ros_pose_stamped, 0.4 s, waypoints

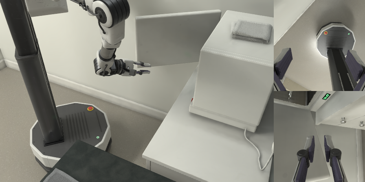R 426 -437 950, 94 10 -33, -28 -35 -89, 19. L 447 247 1086, 0 0 -100, 0 -100 0, 96. Camera 92 -1403 1642, 22 75 -63, 95 -30 -2
right_pose: {position: {x: 0.4257, y: -0.4367, z: 0.9501}, orientation: {x: -0.687, y: 0.441, z: -0.449, w: 0.363}}
right_gripper: {position: 0.0185}
left_pose: {position: {x: 0.4468, y: 0.2467, z: 1.0862}, orientation: {x: 1.000, y: 0.000, z: -0.001, w: 0.000}}
left_gripper: {position: 0.0960}

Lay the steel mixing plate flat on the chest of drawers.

right_pose: {position: {x: 0.5057, y: -0.5638, z: 0.9940}, orientation: {x: -0.530, y: 0.471, z: -0.468, w: 0.527}}
right_gripper: {position: 0.0167}
left_pose: {position: {x: 0.4473, y: 0.2468, z: 1.0859}, orientation: {x: 1.000, y: 0.000, z: 0.000, w: 0.000}}
